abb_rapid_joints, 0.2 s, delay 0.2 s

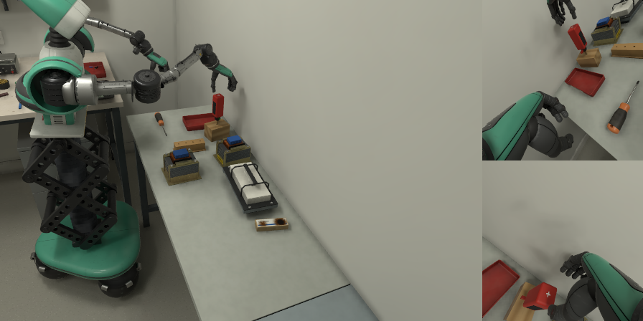R joints 92 5 -76 53 58 -69 37, 667 39 262, 0 0 -100, 98 21 0, 63, tips 15 8 124, 21 86 125, 4 86 125, -12 87 122, -28 88 109. L joints 52 99 -55 130 77 -45 22, 411 319 192, 0 0 -100, -96 30 0, 30, tips 15 -24 124, 24 -69 125, 6 -69 125, -10 -41 66, -21 -39 60. Torso joints 292. Base. Camera 282 -1471 1005, 26 76 -59, 96 -26 8
T_ROB_R: MoveAbsJ [91.8,4.7,-75.8,53.0,57.8,-69.1,37.0], vmax, fine, tool0;
T_ROB_R: g_MoveTo 63.3;
T_ROB_R: Set_thumb [14.9,7.6,124.4];
T_ROB_R: Set_index [20.9,85.8,125.5];
T_ROB_R: Set_middle [4.1,86.0,125.4];
T_ROB_R: Set_ring [-12.5,87.2,121.7];
T_ROB_R: Set_little [-27.9,88.5,109.0];
T_ROB_L: MoveAbsJ [51.6,99.2,-54.7,129.9,76.9,-45.4,21.8], vmax, fine, tool0;
T_ROB_L: g_MoveTo 29.7;
T_ROB_L: Set_thumb [14.9,-24.4,124.2];
T_ROB_L: Set_index [23.7,-69.4,125.3];
T_ROB_L: Set_middle [5.9,-68.8,125.0];
T_ROB_L: Set_ring [-10.1,-40.6,65.6];
T_ROB_L: Set_little [-21.0,-38.7,59.8];
Set_torso [292.3];
Set_base [0.0,0.0,0.0];

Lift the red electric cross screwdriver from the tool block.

T_ROB_R: MoveAbsJ [85.7,7.4,-76.3,58.3,57.4,-63.5,31.7], vmax, fine, tool0;
T_ROB_R: g_MoveTo 63.6;
T_ROB_R: Set_thumb [14.9,7.3,124.4];
T_ROB_R: Set_index [20.9,86.0,125.5];
T_ROB_R: Set_middle [4.0,85.9,125.4];
T_ROB_R: Set_ring [-12.5,87.0,121.7];
T_ROB_L: g_MoveTo 29.6;
T_ROB_L: Set_thumb [15.0,-24.8,124.2];
T_ROB_L: Set_index [23.7,-68.8,125.3];
T_ROB_L: Set_middle [5.9,-68.9,124.9];
T_ROB_L: Set_ring [-10.1,-40.7,65.5];
T_ROB_L: Set_little [-20.6,-38.6,59.9];
Set_base [-0.1,-0.3,0.0];
